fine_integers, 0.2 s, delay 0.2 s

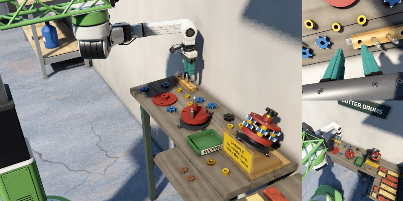R 847 143 130, 0 0 -100, 6 100 0, 36. Base. Camera -23 -1310 990, 34 78 -52, 90 -44 -7
84707,14274,12957,-976,-31395,17,3555,0,0,0

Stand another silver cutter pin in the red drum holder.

86657,20464,10546,-44,-31414,-30,3555,8,2,-1
